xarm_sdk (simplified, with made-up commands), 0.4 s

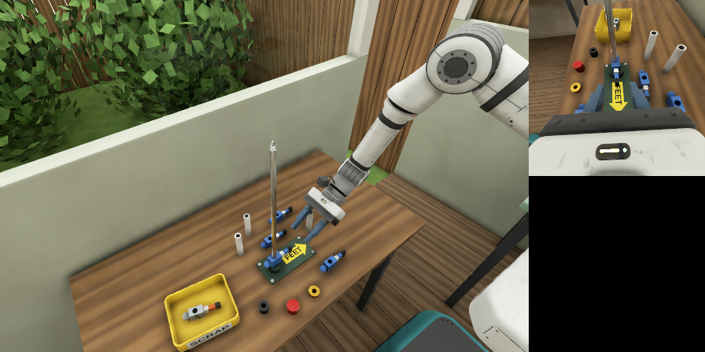R 535 320 91, -6 82 -58, 100 8 0, 46. Camera 174 643 751, 64 -37 -68, -52 -85 -3
arm.set_servo_cartesian([535.4, 319.8, 90.6, -179.8, -54.8, 94.2])
arm.set_gripper_position(359)

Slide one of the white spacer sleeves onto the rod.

arm.set_servo_cartesian([569.5, 224.5, 122.0, -179.2, -55.0, 93.6])
